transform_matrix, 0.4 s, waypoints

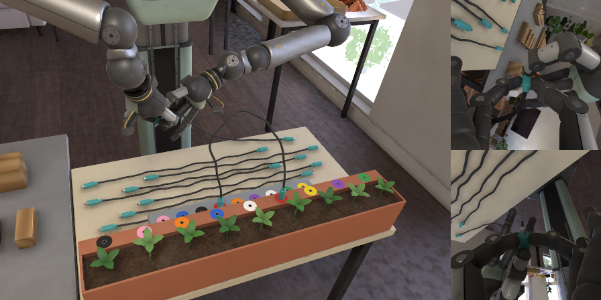R 415 -133 164, -38 30 -87, -64 -77 1, 7, tips 0 -16 128, 23 77 145, 0 10 130, -23 78 145. L 408 -117 177, 28 -89 -35, 32 -26 91, 8, tips 0 14 144, 23 -85 142, 0 -11 146, -23 -89 140. Base. Camera 1162 -278 711, -70 32 -64, 36 93 7
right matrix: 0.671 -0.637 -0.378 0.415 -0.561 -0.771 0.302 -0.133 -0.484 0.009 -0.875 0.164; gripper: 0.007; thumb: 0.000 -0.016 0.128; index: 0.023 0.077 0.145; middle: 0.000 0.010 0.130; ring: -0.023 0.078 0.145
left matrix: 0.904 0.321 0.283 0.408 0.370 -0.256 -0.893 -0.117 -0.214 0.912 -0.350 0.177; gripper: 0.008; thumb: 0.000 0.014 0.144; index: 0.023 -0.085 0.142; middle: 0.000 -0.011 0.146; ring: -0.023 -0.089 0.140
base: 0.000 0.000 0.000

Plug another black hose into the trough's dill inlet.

right matrix: 0.671 -0.637 -0.378 0.415 -0.561 -0.771 0.303 -0.133 -0.485 0.009 -0.875 0.164; gripper: 0.000; thumb: 0.000 -0.005 0.123; middle: 0.000 -0.007 0.120
left matrix: 0.904 0.321 0.282 0.408 0.370 -0.255 -0.893 -0.117 -0.215 0.912 -0.349 0.177; gripper: 0.017; thumb: 0.000 0.019 0.145; index: 0.023 -0.101 0.131; middle: 0.000 -0.017 0.146; ring: -0.023 -0.100 0.132
